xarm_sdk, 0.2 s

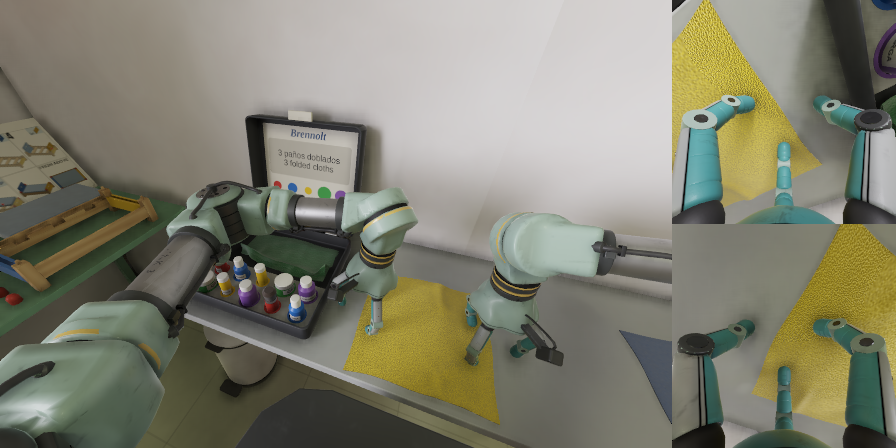R 442 -145 17, 0 -9 -100, 5 99 -9, 75, tips 0 -45 147, 40 22 147, -39 23 147. L 437 89 18, 0 8 -100, -1 100 8, 74, tips 0 45 146, 39 -23 146, -39 -23 147. Base. Head 20 36. Camera 108 30 476, 76 28 -59, 34 -94 0
right.set_servo_cartesian([442.5, -144.9, 17.4, -175.0, 0.0, 177.2])
right.set_gripper_position(448)
right.move_thumb(0.0, -45.4, 146.6)
right.move_index(39.8, 22.2, 146.6)
right.move_middle(-39.2, 22.8, 146.8)
left.set_servo_cartesian([436.9, 89.3, 18.3, 175.2, 0.3, -179.3])
left.set_gripper_position(445)
left.move_thumb(0.0, 45.4, 146.3)
left.move_index(39.1, -22.7, 146.4)
left.move_middle(-39.0, -22.6, 146.8)
base.move(0.0, 0.0, 0.0)
head.move(20.0, 36.1)

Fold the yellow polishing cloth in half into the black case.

right.set_servo_cartesian([442.6, -146.1, 15.3, -174.6, 0.1, 177.3])
right.set_gripper_position(439)
right.move_thumb(0.0, -45.5, 146.5)
right.move_index(37.8, 20.2, 146.6)
right.move_middle(-39.1, 22.7, 147.0)
left.set_servo_cartesian([437.0, 88.9, 14.9, 175.1, 0.2, -179.0])
left.set_gripper_position(448)
left.move_thumb(0.0, 45.6, 146.3)
left.move_index(39.4, -22.9, 146.4)
left.move_middle(-39.2, -22.8, 146.8)
base.move(0.0, -0.1, 0.0)
